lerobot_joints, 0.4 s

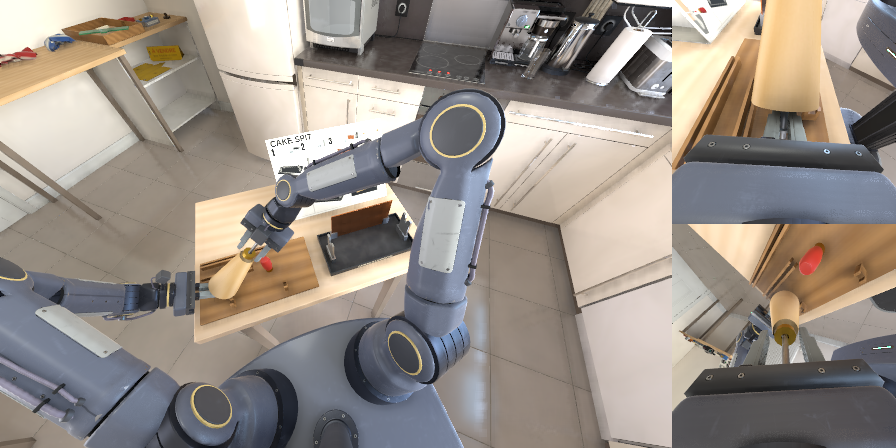R joints -8 34 24 110 11 29 59, 395 84 947, 1 65 -76, -66 -57 -49, 43. L joints 27 49 -12 101 45 69 21, 394 212 791, -1 -89 -46, -100 1 0, 9. Torso joints 470. Base. Camera 42 -23 1474, 55 -20 -81, -34 -94 0
{"right_j1.pos": -7.9, "right_j2.pos": 33.6, "right_j3.pos": 23.5, "right_j4.pos": 110.4, "right_j5.pos": 11.1, "right_j6.pos": 28.8, "right_j7.pos": 58.9, "right_grip.pos": 39, "left_j1.pos": 27.0, "left_j2.pos": 49.5, "left_j3.pos": -11.6, "left_j4.pos": 101.3, "left_j5.pos": 45.2, "left_j6.pos": 68.8, "left_j7.pos": 20.9, "left_grip.pos": 8, "t1.pos": 470.1, "forward.pos": 0.0, "left.pos": 0.0, "turn_left.pos": 0.0}

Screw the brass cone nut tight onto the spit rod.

{"right_j1.pos": 0.7, "right_j2.pos": 36.5, "right_j3.pos": 35.1, "right_j4.pos": 110.4, "right_j5.pos": -4.3, "right_j6.pos": 28.6, "right_j7.pos": 22.4, "right_grip.pos": 39, "left_j1.pos": 27.3, "left_j2.pos": 49.6, "left_j3.pos": -11.4, "left_j4.pos": 101.3, "left_j5.pos": 45.3, "left_j6.pos": 69.5, "left_j7.pos": 20.7, "left_grip.pos": 0, "t1.pos": 470.3, "forward.pos": -0.1, "left.pos": 0.1, "turn_left.pos": 0.0}
